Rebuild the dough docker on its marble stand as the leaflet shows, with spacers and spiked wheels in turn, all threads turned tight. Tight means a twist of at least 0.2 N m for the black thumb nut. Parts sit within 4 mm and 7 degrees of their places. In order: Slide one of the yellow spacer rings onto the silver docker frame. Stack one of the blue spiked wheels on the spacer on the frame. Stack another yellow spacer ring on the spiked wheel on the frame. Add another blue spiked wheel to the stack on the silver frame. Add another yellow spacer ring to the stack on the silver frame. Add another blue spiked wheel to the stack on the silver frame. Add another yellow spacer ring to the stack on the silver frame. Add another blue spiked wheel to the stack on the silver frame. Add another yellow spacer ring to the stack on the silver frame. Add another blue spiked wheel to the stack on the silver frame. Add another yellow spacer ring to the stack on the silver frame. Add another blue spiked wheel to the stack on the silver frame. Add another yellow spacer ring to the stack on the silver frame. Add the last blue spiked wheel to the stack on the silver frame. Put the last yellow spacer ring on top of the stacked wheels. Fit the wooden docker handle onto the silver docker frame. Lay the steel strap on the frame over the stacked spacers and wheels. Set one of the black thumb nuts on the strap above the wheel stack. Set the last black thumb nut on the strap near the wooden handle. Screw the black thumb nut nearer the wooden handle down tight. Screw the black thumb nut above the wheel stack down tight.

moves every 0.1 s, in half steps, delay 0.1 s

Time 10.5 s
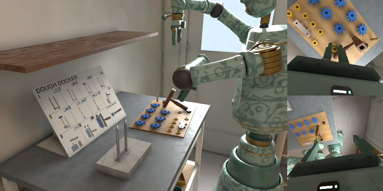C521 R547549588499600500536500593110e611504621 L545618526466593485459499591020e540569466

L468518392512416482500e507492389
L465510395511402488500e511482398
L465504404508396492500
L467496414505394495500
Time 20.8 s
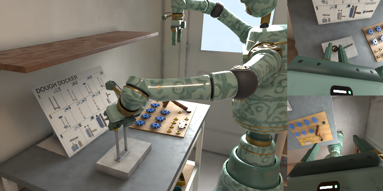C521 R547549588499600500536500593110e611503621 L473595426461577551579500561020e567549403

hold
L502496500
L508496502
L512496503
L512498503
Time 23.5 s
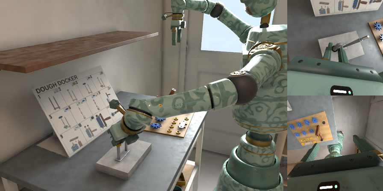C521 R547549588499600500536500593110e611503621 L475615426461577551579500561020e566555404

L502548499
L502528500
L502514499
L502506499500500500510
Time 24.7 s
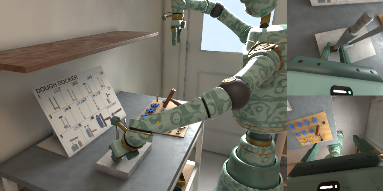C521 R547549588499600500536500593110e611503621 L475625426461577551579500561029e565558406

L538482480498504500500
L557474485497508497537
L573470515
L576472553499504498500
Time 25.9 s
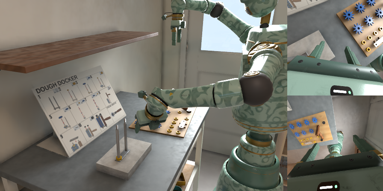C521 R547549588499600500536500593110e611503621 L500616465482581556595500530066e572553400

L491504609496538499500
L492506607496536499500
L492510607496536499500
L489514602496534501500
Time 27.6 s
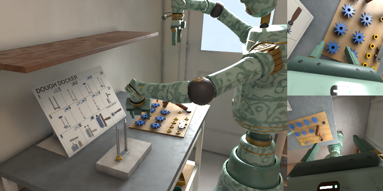C521 R547549588499600500536500593110e611503621 L496626504509585552599500484066e547566431

L493532503
L498528501
L500520500500502502500
L500510498
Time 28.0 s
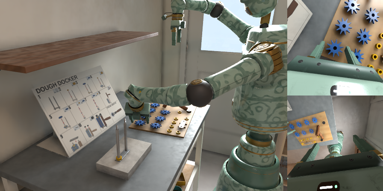C521 R547549588499600500536500593110e611503621 L495632504509585552599500483066e547568433

hold
hold
L502498500500500500481
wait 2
L500500500
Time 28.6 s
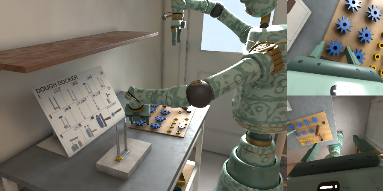C521 R547549588499600500536500593110e611503621 L495632504509585552598500482066e547569433

hold
hold
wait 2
L502488500500496500500
L501476496500492500490
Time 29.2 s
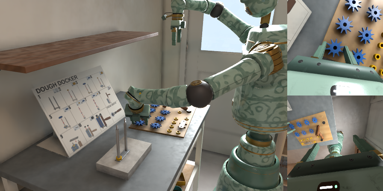C521 R547549588499600500536500593110e611503621 L495632504509585552598500482055e547568433

L497456485500486500500e504470472
L493438470500482500500
L489426450500478500500
L485426433500476500500
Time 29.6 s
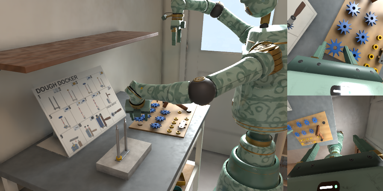C521 R547549588499600500536500593110e611504621 L494622500503585553600501493055e549561425

L481430424500476498500
L478432419500478498500
L476436416500478500500
L475438414500478500500
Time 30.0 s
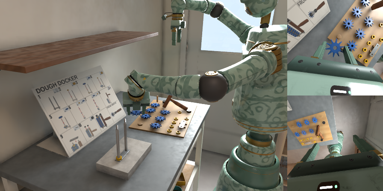C521 R547549588499600500536500593110e611504621 L488606481493585552599500512055e555555415

L475440412500480500500
L476444410500480500500
L476450408500478500500
L477456406500476500500
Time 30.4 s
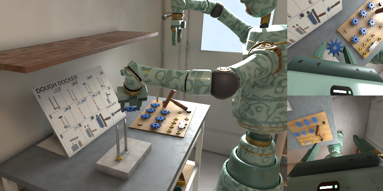C521 R547549588499600500536500593110e611504621 L484596465486585551597500526055e560551409

L478462402500474500500
L478468398498474500500
L481476395498472500500
L483486397498470500500
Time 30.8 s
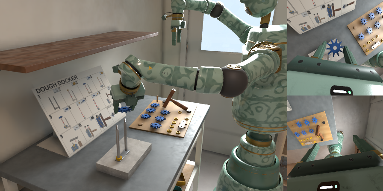C521 R547549588499600500536500593110e611504621 L479589444478585548590500543055e563548406

L485496406500472502500
L487506423500476502500
L492516453500482502500
L496520481498490500500
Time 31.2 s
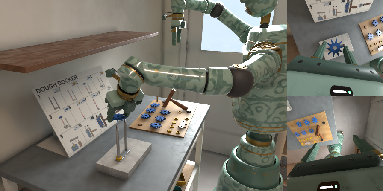C521 R547549588499600500536500593110e611504621 L475589426469585543581500559055e566548404

L501514496498496500500
hold
hold
L500500500
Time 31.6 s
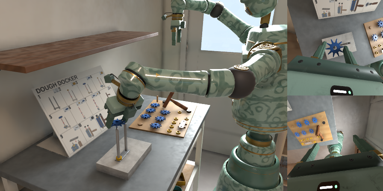C521 R547549588499600500536500593110e611504621 L475591425468585541579500561055e566549404

L500500500
hold
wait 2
L502502500
L500506502
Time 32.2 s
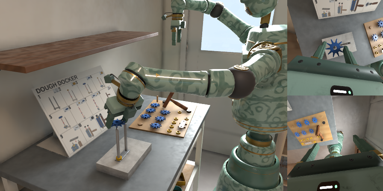C521 R547549588499600500536500593110e611503621 L475591425468585542579500561055e566549404

L500510502
L500510502
L502510500
L502510500
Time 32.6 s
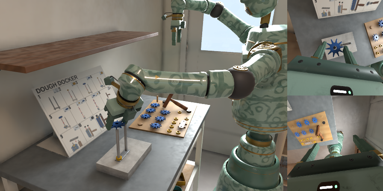C521 R547549588499600500536500593110e611504621 L475594426468585542579500561055e566549404

L502512499
L500512500
L500510500
L502510500
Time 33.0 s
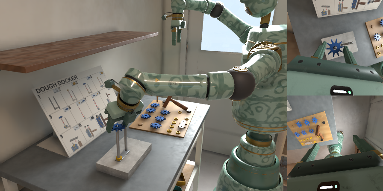C521 R547549588499600500536500593110e611504621 L475596425468585542579500561055e566550404

L502510499
hold
L500502500
hold
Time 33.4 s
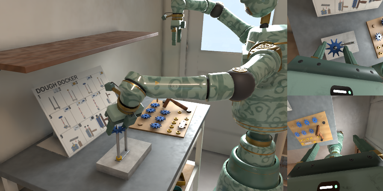C521 R547549588499600500536500593110e611503621 L475598425468585542579500561055e566551404

L502500500
hold
hold
L500506500
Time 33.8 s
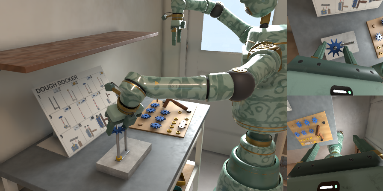C521 R547549588499600500536500593110e611504621 L475598425468585542579500561055e566551404

L500514500
L502532500
L502548500
L502568500e495512505
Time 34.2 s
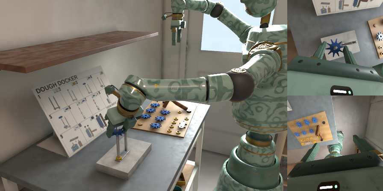C521 R547549588499600500536500593110e611504621 L475603426468585542579500561055e566552404

L500580498
L500576498
L502568500
L500548498
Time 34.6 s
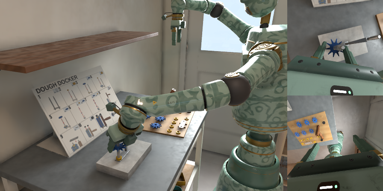C521 R547549588499600500536500593110e611503621 L475620426468585542579500561055e564556406

L500530500
L500514500
L502506500500500500510
L502502500500500500508
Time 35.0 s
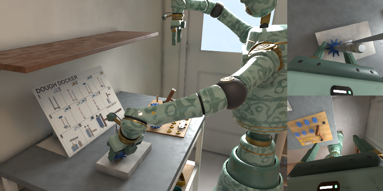C521 R547549588499600500536500593110e611503621 L475625425468585542579500561060e563558407

hold
hold
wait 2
L508494492
L519490482500504500500
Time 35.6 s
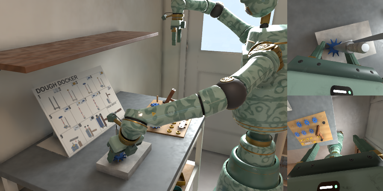C521 R547549588499600500536500593110e611503621 L475625426468585542579500561063e563558407

L540482477501510502500
L561476483503518503500
L579478512503526503500
L588482547506532501500
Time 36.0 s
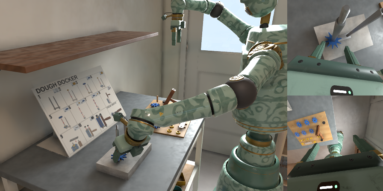C521 R547549588499600500536500593110e611503621 L487621423471584546586501552063e572554399

L585490575506534501500
L578494588506532501469
L570498594506528499500
L566500597506526499500
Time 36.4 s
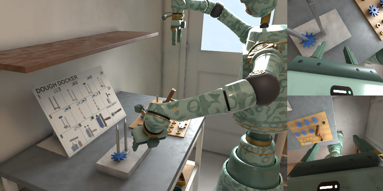C521 R547549588499600500536500593110e611503621 L501620437480582553594501534032e580549394

L561502600506524499500
L558502604506522499500
L556502603506524499500
L556502601506526499500
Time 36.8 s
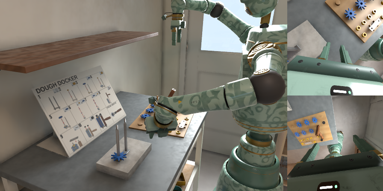C521 R547549588499600500536500593110e611503621 L515620460490580559599500516032e580550395

L556502601506526499500
L555502601504526501500
L549504589504524501500
L542508575504522499500e468518521
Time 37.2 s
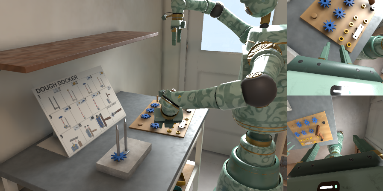C521 R547549588499600500536500593110e611503621 L526621481501578563600500498032e575554398

L527514550504518499500e473512518
L514516526504512501500
hold
hold
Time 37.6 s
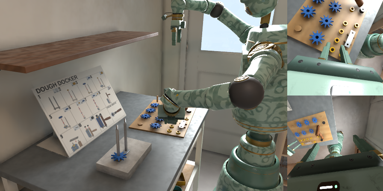C521 R547549588499600500536500593110e611504621 L530624488507577564599501489032e571556401

hold
hold
L500500500
hold
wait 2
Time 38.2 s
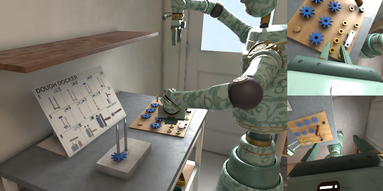C521 R547549588499600500536500593110e611503621 L530624487507577564599501489032e571556401

L500508500
L496518499
L494530499
L492534498
L496530499
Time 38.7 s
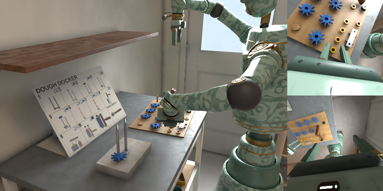C521 R547549588499600500536500593110e611503621 L529629487507576564599500489032e569558402

L499522498498500500500
hold
L502502500
hold
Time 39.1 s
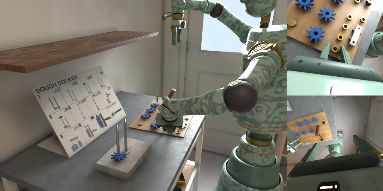C521 R547549588499600500536500593110e611503621 L528633487507577563599500489032e569559403

L500500500500500500480
hold
hold
hold
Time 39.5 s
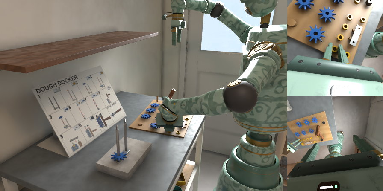C521 R547549588499600500536500593110e611503621 L528633487507577564599500489019e569559403

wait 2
L500488498500498500490
L497474493500494500500
L485452478500488500500
L472438461500482500500
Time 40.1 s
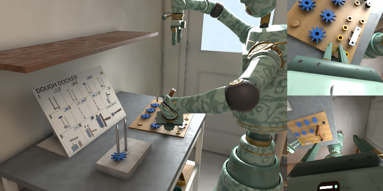C521 R547549588499600500536500593110e611504621 L526626484503577564600500495019e571557401

L460430443502478500500
L452428431502478500500
L445426426500476500500
L443428427500476500500
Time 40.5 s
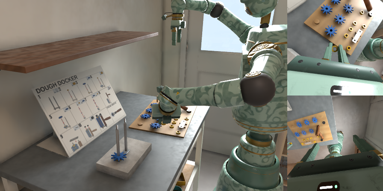C521 R547549588499600500536500593110e611504621 L517613472494577564600500509019e578550396

L441430427500474500500
L437430428500472500500
L433434427500472500500
L429440426500472500500
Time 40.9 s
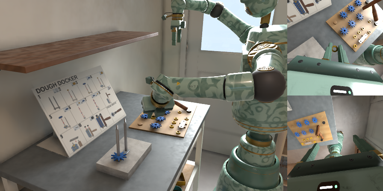C521 R547549588499600500536500593110e611503621 L502597454481576561595500531019e581547394

L425450423500472500500
L424456421498472501500
L423464418498474501500
L423470418498474501500
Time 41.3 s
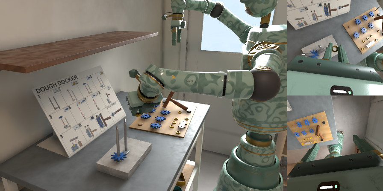C521 R547549588499600500536500593110e611503621 L486588438470577557588499548019e576548396

L425484423500474500500
L435496434500476502500
L459510457498482501500
L480520479498488501500
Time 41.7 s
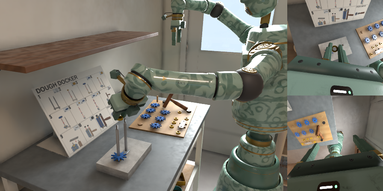C521 R547549588499600500536500593110e611503621 L475588426462577552580499560019e569550401

hold
L500506498
hold
hold
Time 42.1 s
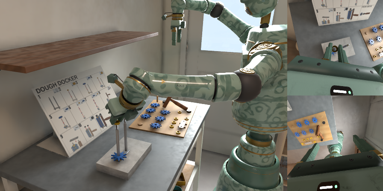C521 R547549588499600500536500593110e611503621 L475589426461577551579500561019e569550401

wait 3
L500502502
L500506502
L501508502
L502510500
L502510500
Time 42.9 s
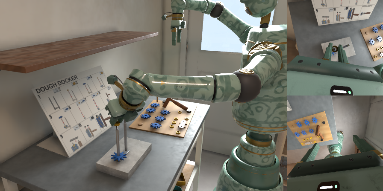C521 R547549588499600500536500593110e611503621 L474591426461577551579500561019e569551401

L500512500
L502512500
L502510500
L502510500
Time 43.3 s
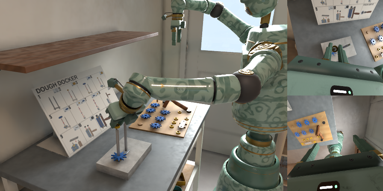C521 R547549588499600500536500593110e611503621 L475594426461577551579500561019e569551401

L500510500
L500510500
L500508498
L502504499
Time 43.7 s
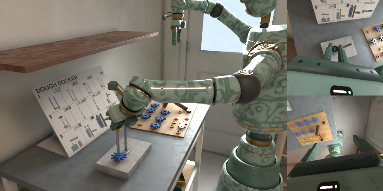C521 R547549588499600500536500593110e611503621 L474596426461577551579500561019e569552401

L502500500
hold
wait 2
L500506500
L500516500
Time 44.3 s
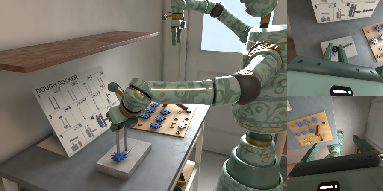C521 R547549588499600500536500593110e611503621 L474597426461577551579500561019e569552401

L502534500e496500501
L502550500
L500564498
L500576498
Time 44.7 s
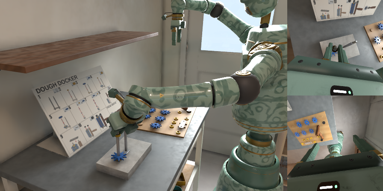C521 R547549588499600500536500593110e611503621 L474605426461577551579500561019e568554402

L500572500
L502560500
L502540499
L502524499
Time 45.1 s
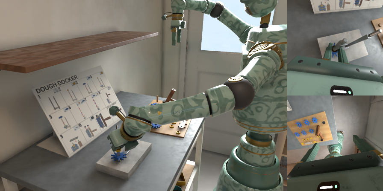C521 R547549588499600500536500593110e611503621 L474619426461576551579500561019e566558404

L500512500
L500506500498500500510
hold
hold
